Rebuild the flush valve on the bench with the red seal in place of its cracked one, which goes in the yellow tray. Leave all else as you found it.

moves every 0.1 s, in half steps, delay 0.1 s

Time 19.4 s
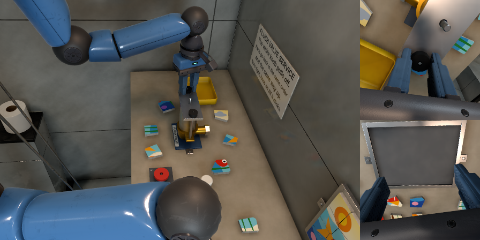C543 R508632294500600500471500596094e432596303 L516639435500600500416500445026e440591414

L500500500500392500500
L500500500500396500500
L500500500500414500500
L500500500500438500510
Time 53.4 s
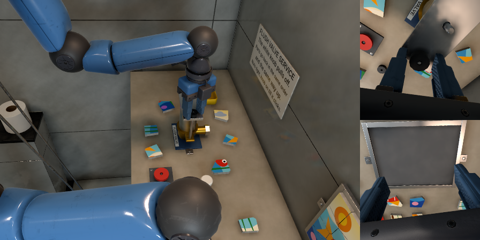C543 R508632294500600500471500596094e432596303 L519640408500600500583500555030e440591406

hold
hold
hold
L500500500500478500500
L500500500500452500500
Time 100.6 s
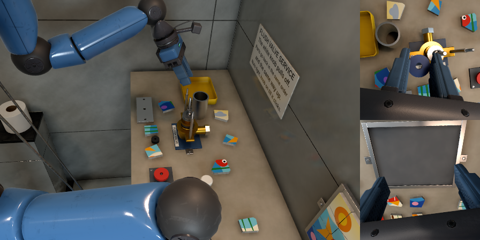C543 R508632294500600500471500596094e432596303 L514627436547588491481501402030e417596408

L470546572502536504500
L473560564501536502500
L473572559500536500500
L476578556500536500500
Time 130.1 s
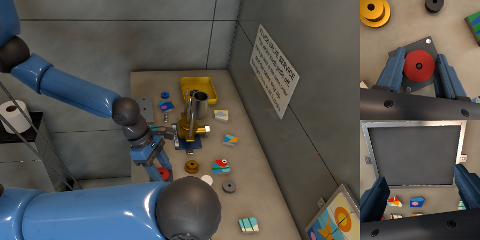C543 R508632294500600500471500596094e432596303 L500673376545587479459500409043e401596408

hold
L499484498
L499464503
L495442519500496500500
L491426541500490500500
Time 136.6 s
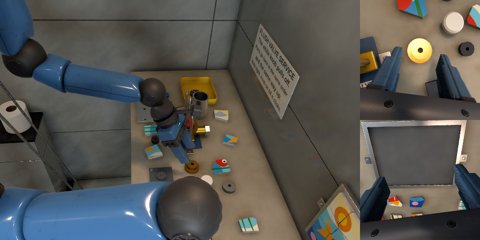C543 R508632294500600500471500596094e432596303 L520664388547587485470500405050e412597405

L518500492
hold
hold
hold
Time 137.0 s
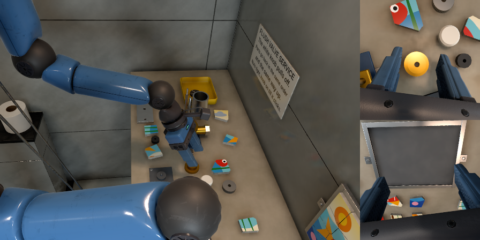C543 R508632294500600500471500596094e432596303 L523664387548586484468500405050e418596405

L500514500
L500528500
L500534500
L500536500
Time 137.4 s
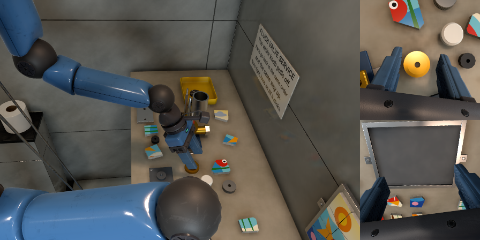C543 R508632294500600500471500596094e432596303 L524669387548586484468500405050e419596404

L500528500
L500518500500500500469
L500510500
hold
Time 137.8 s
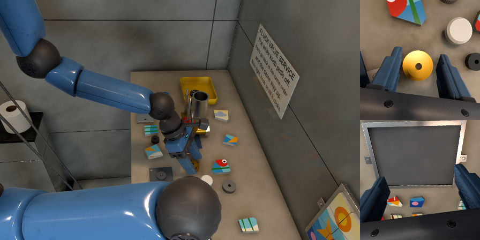C543 R508632294500600500471500596094e432596303 L524674387548586484469500405050e421596404

hold
hold
hold
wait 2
L500484500
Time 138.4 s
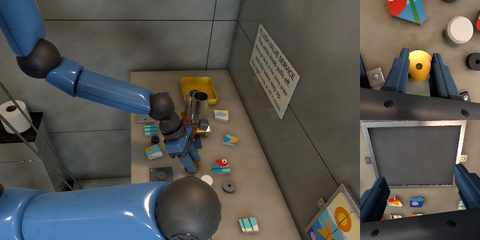C543 R508632294500600500471500596094e432596303 L524674387548586484468500405031e421596404

L500464500
L499438503
L497416503
L498402505500498500500
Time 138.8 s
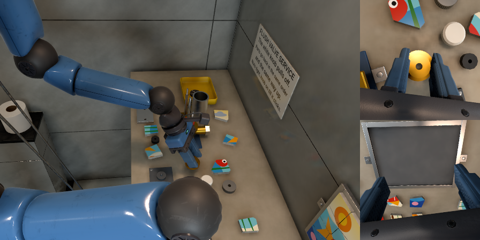C543 R508632294500600500471500596094e432596303 L524666387548587484468500405031e418596404

L499398509
L500400515501496502500
L499400524501492502500
L499404538500488500500
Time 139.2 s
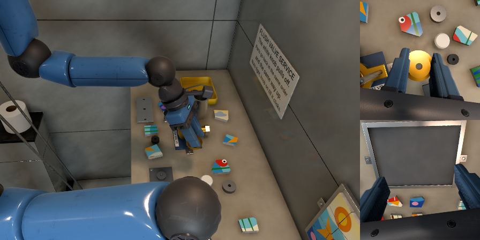C543 R508632294500600500471500596094e432596303 L523642390547587486471500404031e416596405

L496414552500486500500
L494438572500480500500
L493462590500476500500
L490494595500476500500
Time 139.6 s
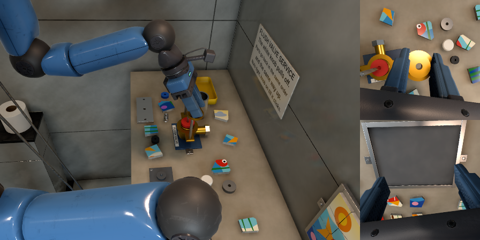C543 R508632294500600500471500596094e432596303 L522626403549587492484500401031e416596406

L491516591500478500500
L491522567500484500500
L496518541502490499500
L497510519502494499500
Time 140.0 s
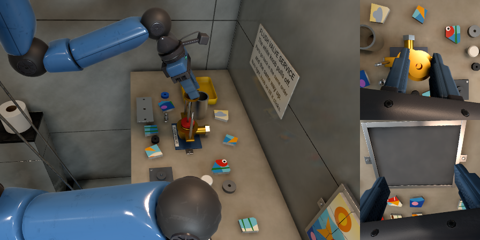C543 R508632294500600500471500596094e432596303 L520628419550587498497499400031e415596406

hold
hold
hold
L500504500
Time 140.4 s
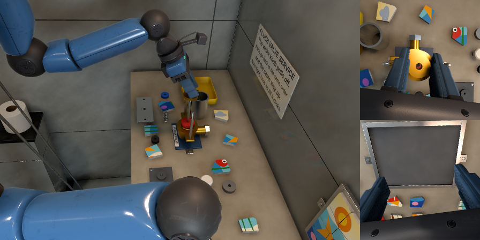C543 R508632294500600500471500596094e432596303 L520629421550587500499500400031e414596406

L500510500
L500516500
L500520500
L500536500
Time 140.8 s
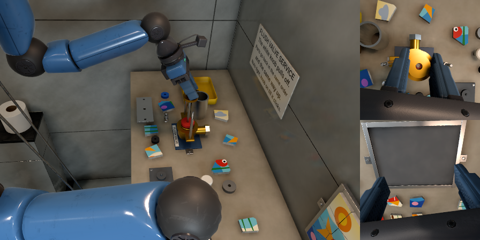C543 R508632294500600500471500596094e432596303 L520632421550587500499500400031e414596406

L500556500
L498570501
L498572501
L500564500
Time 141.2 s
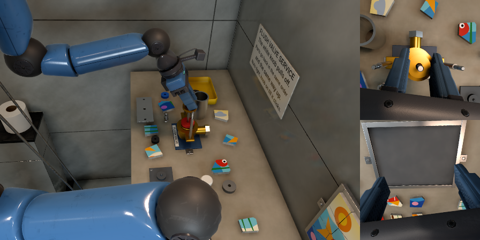C543 R508632294500600500471500596094e432596303 L520646422550587500499500400031e412597406

L499550498
L499532498
L498518501500500500512
L498508501
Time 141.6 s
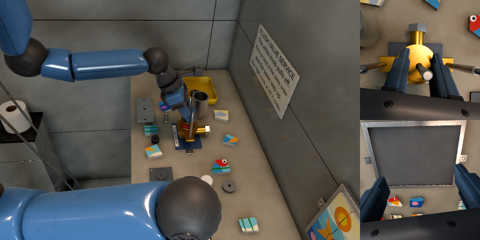C543 R508632294500600500471500596094e432596303 L520656421550587500499500400031e413597406

L500502500
hold
hold
hold
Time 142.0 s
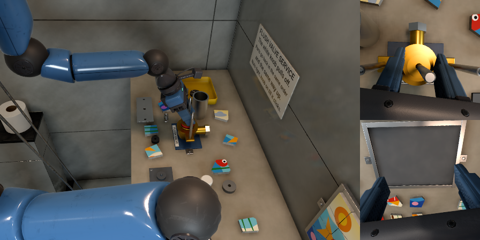C543 R508632294500600500471500596094e432596303 L520657421550587500499500400043e413597406

hold
hold
L485492500
L468482501
L445466497
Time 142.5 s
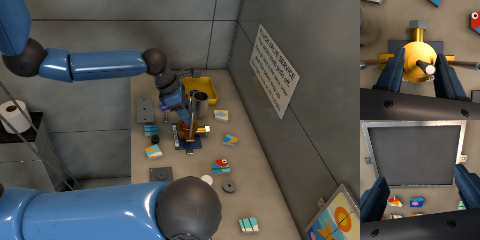C543 R508632294500600500471500596094e432596303 L517655422550587500499500400043e409597405

L428452494500502500516
L427440486500504500500
L436434473500508500500
L470438456501512502500
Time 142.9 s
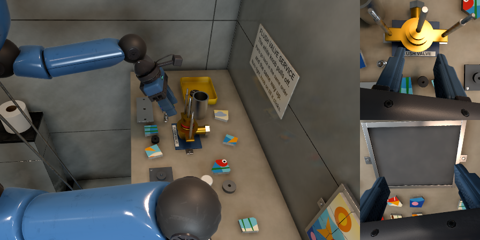C543 R508632294500600500471500596094e432596303 L503644419550587499497500400048e398596402

L511446443499514503500
L549458436499516503500
L571472433499518503500
L580482432498520501500
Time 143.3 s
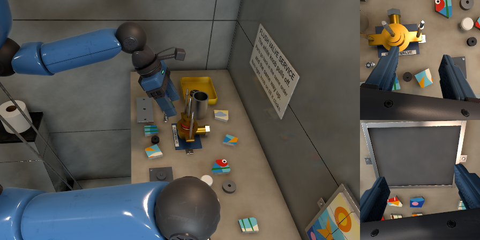C543 R508632294500600500471500596094e432596303 L507633406548587494486501401059e398596404

L581490431500520500500
L580496432500518500500
L577504430497518499500
L577512430497518499500
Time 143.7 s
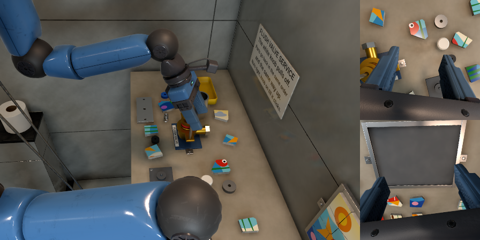C543 R508632294500600500471500596094e432596303 L528632389546587485470500405059e422596404

L579522434499518498500
L574538438499516498500
L565554444499514498500
L553572456499512498500
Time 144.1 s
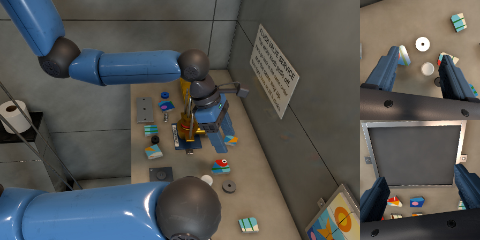C543 R508632294500600500471500596094e432596303 L544640375545587480458500409059e439592401

L539586468499508498500
L524592479499506498500
L512590488
L506572498
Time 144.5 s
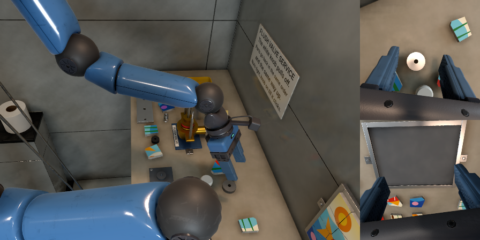C543 R508632294500600500471500596094e432596303 L550660369544587477454500411059e449588398

L501548502
L499522503
hold
hold
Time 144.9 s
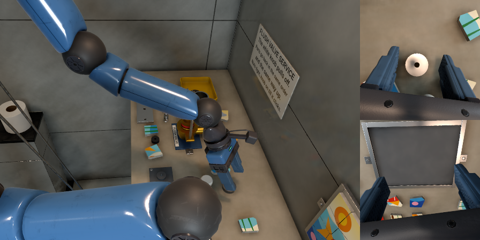C543 R508632294500600500471500596094e432596303 L551666369544587477454500411059e451586397

hold
L498500501
L498508501
L500520500
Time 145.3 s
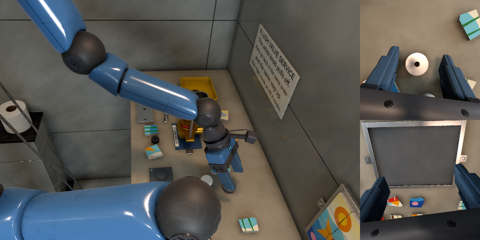C543 R508632294500600500471500596094e432596303 L550666370544587477454500411059e451586397

L500530500
L500538500
L500534500
L498522501
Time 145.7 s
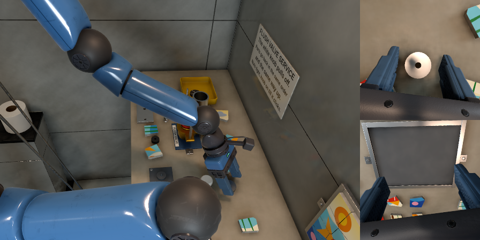C543 R508632294500600500471500596094e432596303 L550674370544587477454500411059e456583396

L498512501500500500469
L500506500
L500502500
hold
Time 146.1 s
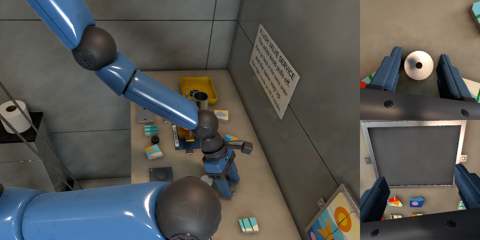C543 R508632294500600500471500596094e432596303 L550676370544587477454500411045e458583396

hold
hold
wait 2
L500484500
L498466505
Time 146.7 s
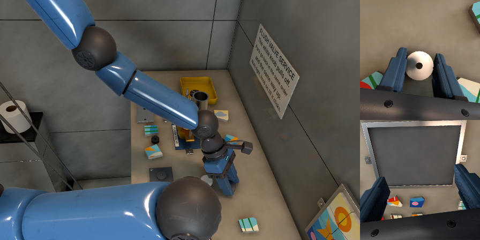C543 R508632294500600500471500596094e432596303 L550676370544587477454500411038e458582396

L490446517500496500500
L479428533500490500500
L472418547501486502500
L468418553501484502500
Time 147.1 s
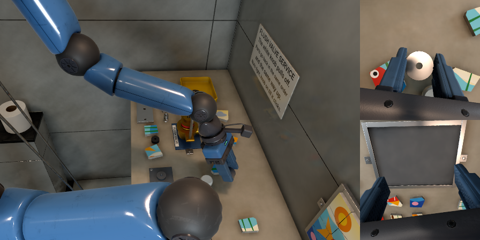C543 R508632294500600500471500596094e432596303 L547662375545587479459500409038e447589399

L468420557501482502500
L467422560501482502500
L463424561500482500500
L462428564500480500500
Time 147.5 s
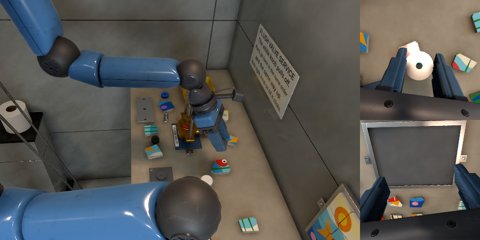C543 R508632294500600500471500596094e432596303 L540645388547587486471500404038e434593403

L460432569500480500500
L458438574500480500500
L454452580500482500500
L451464584500482500500
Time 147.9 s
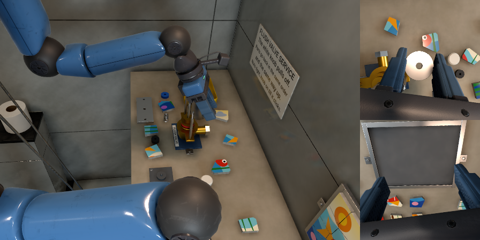C543 R508632294500600500471500596094e432596303 L531630403549587493485500401038e425595405

L452484581502482499500
L457504573502484499500
L473520548500490500500
L488528523500494500500
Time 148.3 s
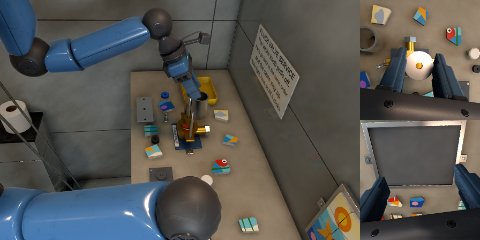C543 R508632294500600500471500596094e432596303 L520628420550587499497500400038e416596406

L497520508
hold
hold
hold
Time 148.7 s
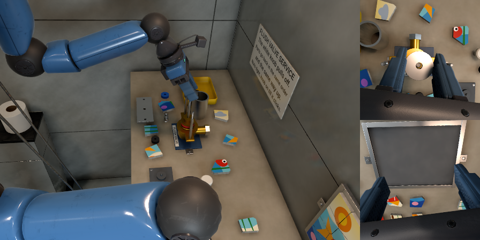C543 R508632294500600500471500596094e432596303 L520632421550587500499500400038e414596406

L498504501
L498512501
L500520500
L500528500
L500548500
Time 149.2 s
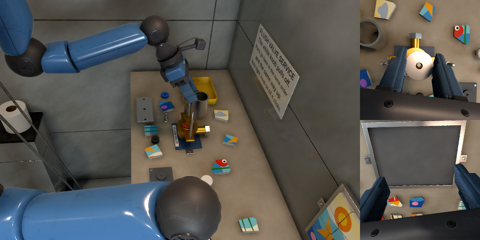C543 R508632294500600500471500596094e432596303 L520634422550587499499500400038e413597406

L500566500
L500568500
L498560501
L498540501
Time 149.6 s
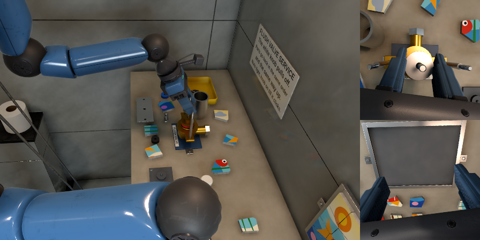C543 R508632294500600500471500596094e432596303 L520649422550587499499500400038e412597406

L499522498500500500512
L499510498
L500504500
hold
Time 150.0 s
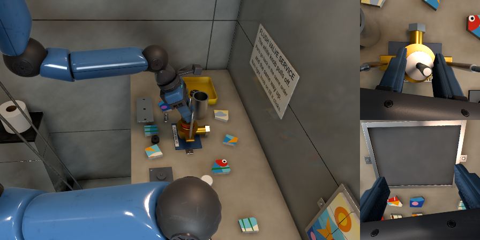C543 R508632294500600500471500596094e432596303 L520654421550587499499500400038e412597406

hold
hold
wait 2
L489492500
L475488502500502500486
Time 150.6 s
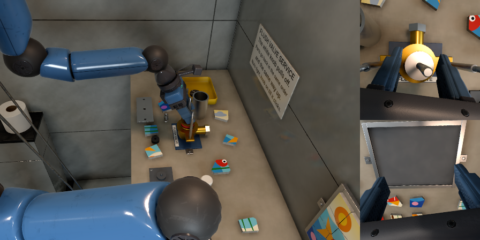C543 R508632294500600500471500596094e432596303 L519654421550587499499500400050e411597406

L449490507500508500500
L427498513501516502500
L420514521501522502500
L427526527501528502500
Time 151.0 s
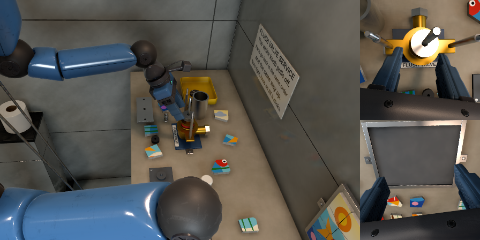C543 R508632294500600500471500596094e432596303 L509652423549587496493500400042e403596403

L449534533501532502500
L475538539500532500500
L500540546500532500500
L516538548500530500500
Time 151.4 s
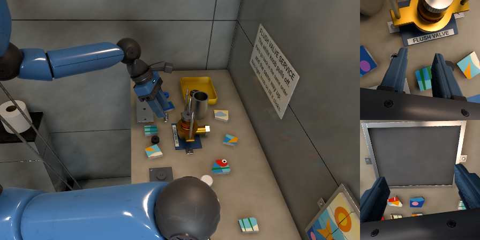C543 R508632294500600500471500596094e432596303 L497659430547587485470500405036e401596400

L520528537500522500500
L516516523499512498500
L507506510500506500500
L501502502
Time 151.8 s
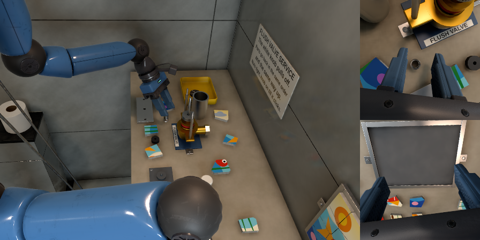C543 R508632294500600500471500596094e432596303 L502666439545586477454500411036e412597407

hold
hold
L500512500
L500528500
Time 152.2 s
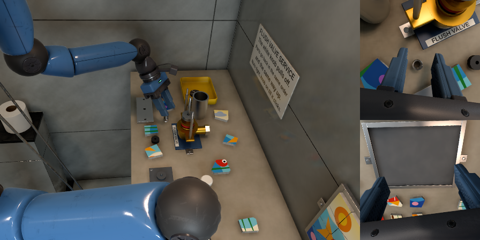C543 R508632294500600500471500596094e432596303 L501666439544587477454500411036e413597407

L500536500
L500536500
L500528500
L500516500500500500472
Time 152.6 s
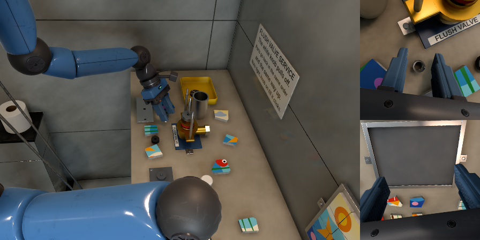C543 R508632294500600500471500596094e432596303 L501673439544587477454500411036e414596408

L500508500
L500504500
hold
hold
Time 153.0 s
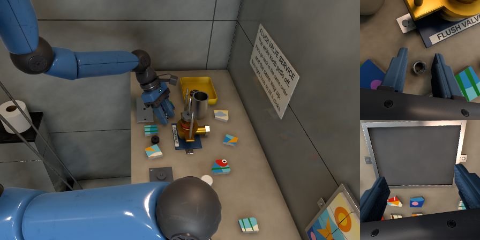C543 R508632294500600500471500596094e432596303 L502676438544587477454500411036e415596409

hold
hold
hold
hold
L498486501
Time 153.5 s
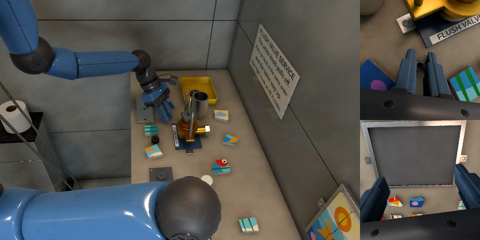C543 R508632294500600500471500596094e432596303 L502676438544587477454500411016e415596409

L500466500500498500500
L502440499500494500500
L504418498500488500500
L503406497501484502500
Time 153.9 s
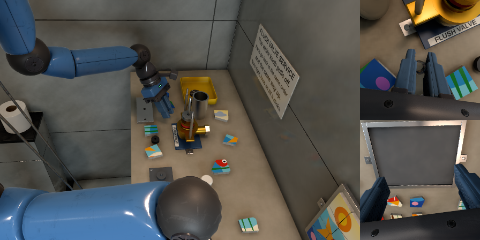C543 R508632294500600500471500596094e432596303 L502668439544587478456500410016e413597407

L505402496501482502500
L511402491500478500500
L520406485500474500500
L533418471500472500500
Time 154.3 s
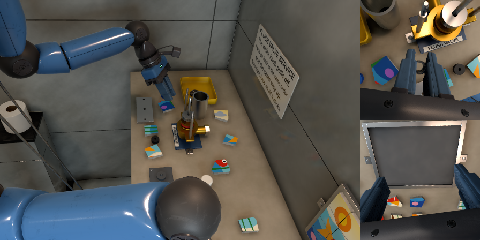C543 R508632294500600500471500596094e432596303 L503647437547587485469500405016e408597404

L548434456499472498500
L559456445499474498500
L560476442499476498500
L546488454499482498500
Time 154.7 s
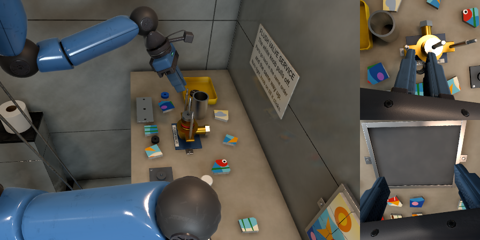C543 R508632294500600500471500596094e432596303 L515632427549587497492501400016e412597406

L527496471497490499500
L514500487
L503500497
hold
